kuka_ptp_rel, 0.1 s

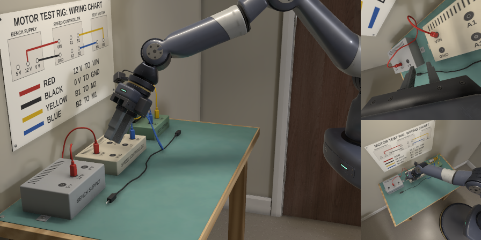R joints 0 56 55 26 40 20, 760 66 110, 50 28 -82, -44 -73 -52, 31. Torso joints 463. Base. Camera 730 1176 524, -11 -94 -32, -99 12 -1

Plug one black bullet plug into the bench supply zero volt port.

PTP_REL {A1 -0.39, A2 1.30, A3 -2.30, A4 0.78, A5 2.69, A6 7.05}
